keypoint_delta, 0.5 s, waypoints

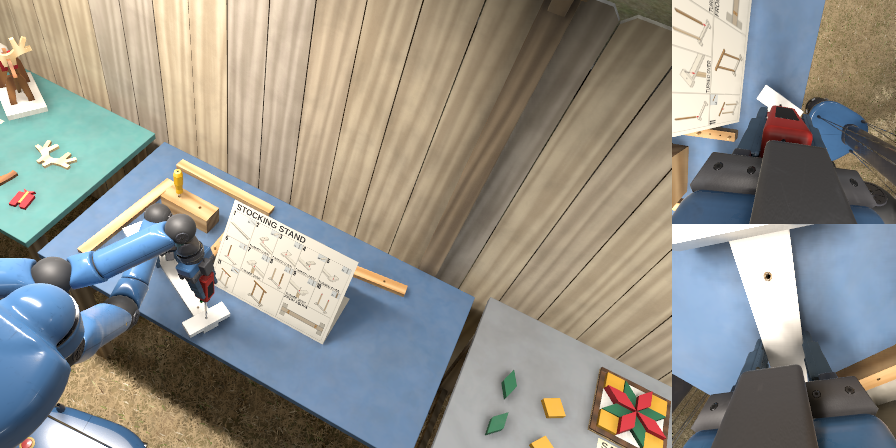R -330 1531 1031, 0 100 1, 79 0 61, 49. L -162 1325 813, 26 96 -13, -45 0 -89, 46. Base. Camera 1544, 12 77 63, 99 -15 0

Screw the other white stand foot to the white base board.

R500500500507499506491499494 L502508502504500509496500491 B500500500
